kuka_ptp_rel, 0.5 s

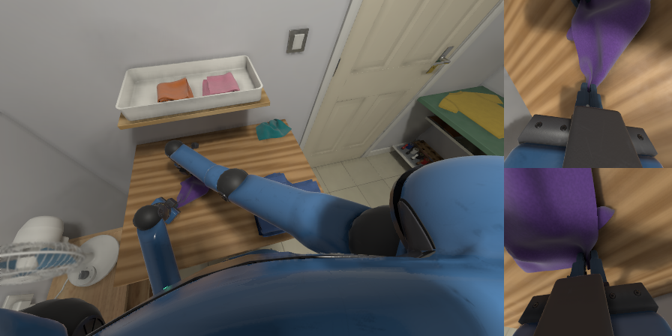R joints -37 54 30 -7 -80 -114, 604 150 777, 12 -6 -99, 47 88 0, 13. L joints 7 -15 130 3 -86 -58, 435 244 806, 50 0 -87, -68 -62 -39, 4. Torso joints 592. Base. Camera 97 -18 1505, 53 -14 -84, -26 -97 0

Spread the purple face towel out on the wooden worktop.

R: PTP_REL {A1 0.09, A2 -1.17, A3 2.51, A4 -0.23, A5 -1.56, A6 -0.33}
R: GRIP(2.8)
L: GRIP(2.0)
